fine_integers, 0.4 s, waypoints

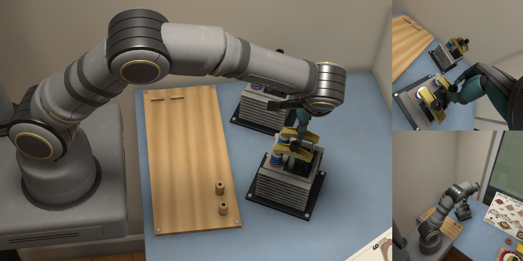R 526 42 167, -4 -12 -99, 27 96 -12, 13, tips 13 22 104, 13 57 105, 6 36 62. Base. Camera 230 -694 1071, 8 64 -77, 99 -12 0
52637,4159,16699,-4221,-30874,1893,1271,1331,2152,10441,1310,5735,10511,552,3631,6230,0,0,0

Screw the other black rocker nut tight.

52630,4204,16566,-4236,-30864,1892,978,1281,2502,10441,1260,5485,10511,550,3638,6248,-1,-1,0
